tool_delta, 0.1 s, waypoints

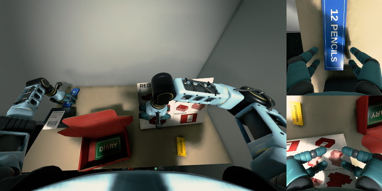R 48 428 204, -5 100 6, -100 -5 0, 30, tips 19 -23 109, 19 23 109, -19 23 109, -19 -23 109. L -568 593 407, 0 98 19, 100 -1 0, 77, tips 19 46 131, 19 -47 131, -19 -47 131, -19 47 131. Base. Head 0 52. Camera 617, 0 79 61, 100 0 0

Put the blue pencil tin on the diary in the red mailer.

R500500500500500500501t500499500i500500500m500500500r500499500 L500500508501500499491t500495500i500505500m500505500r500495500 B500500500 E497500
